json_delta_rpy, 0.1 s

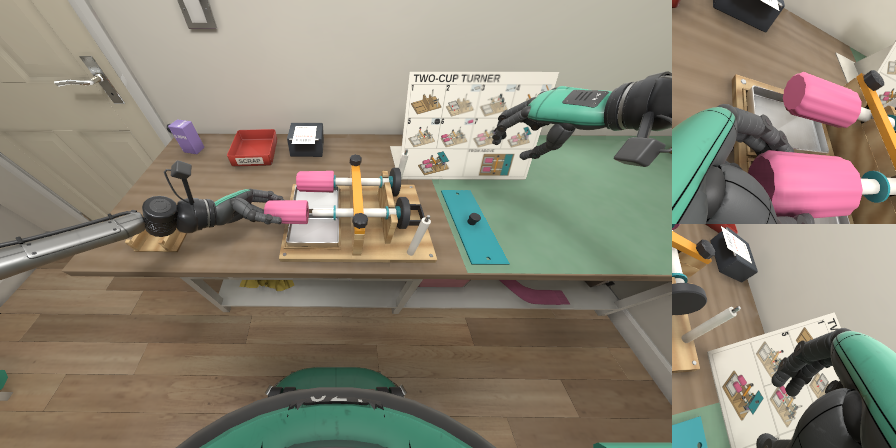R 521 -352 243, 41 -6 -91, 68 69 25, 41, tips 15 19 124, 24 75 126, 6 75 126, -10 40 66, -22 39 60. L 474 135 95, -10 -93 -35, -97 1 26, 47, tips 16 -16 124, 23 -79 125, 6 -77 125, -10 -43 56, -22 -41 51. Base. Head 0 46. Camera 123 0 494, 62 0 -78, 0 -100 0

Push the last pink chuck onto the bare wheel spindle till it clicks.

{"left": {"position": {"x": 0.0, "y": -5.8, "z": -0.1}, "grip": 0.34}}
